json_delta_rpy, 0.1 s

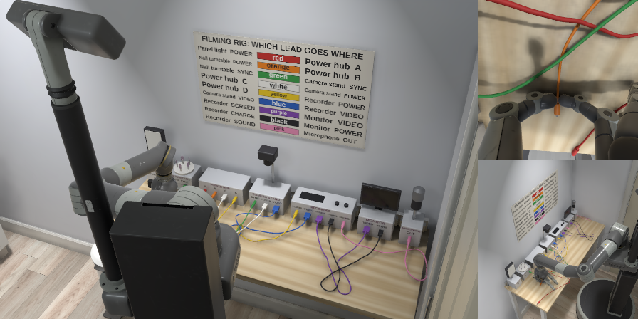R 574 274 4, -3 9 -100, -100 8 4, 1, tips 0 -14 157, 30 124 157, 0 10 160, -30 125 157. Base. Camera -809 -318 1312, 79 17 -59, 16 -99 -6

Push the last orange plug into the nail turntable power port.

{"arm": {"grip": 0.00, "index": {"index_x": 0.0, "index_y": -2.0, "index_z": 1.5}, "middle": {"middle_x": 0.0, "middle_y": -0.7, "middle_z": -1.7}, "ring": {"ring_x": 0.0, "ring_y": -2.0, "ring_z": 1.5}}}
